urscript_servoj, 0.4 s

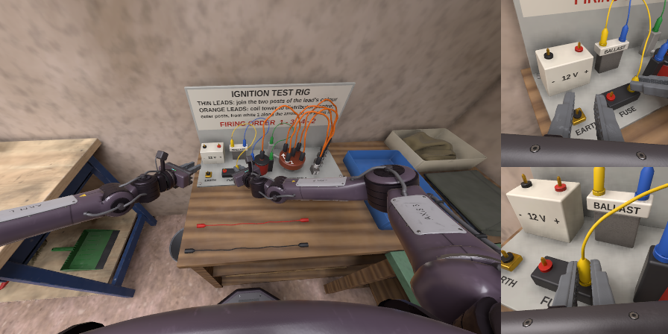R joints 69 25 -111 84 12 -35 -92, 647 24 64, 82 39 -42, 43 -90 0, 13. L joints 85 68 -119 111 8 -14 -98, 594 192 148, 79 -45 -42, -50 -87 0, 22. Torso joints 735. Base. Head -3 48. Camera 135 -3 644, 66 -4 -75, -6 -100 0
servoj([1.2059, 0.4414, -1.9375, 1.4588, 0.2152, -0.6105, -1.6056]) # right
rq_move(224) # right
servoj([1.4860, 1.1948, -2.0752, 1.9319, 0.1461, -0.2422, -1.7163]) # left
rq_move(204) # left
set_torso([0.735])
set_base([0.000, 0.000, 0.0000])
set_head([-0.0582, 0.8388])

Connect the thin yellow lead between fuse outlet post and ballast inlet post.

servoj([1.2069, 0.4455, -1.9344, 1.4683, 0.2168, -0.6124, -1.6037]) # right
rq_move(190) # right
servoj([1.4847, 1.1955, -2.0763, 1.9329, 0.1489, -0.2424, -1.7186]) # left
set_base([0.000, 0.000, 0.0003])
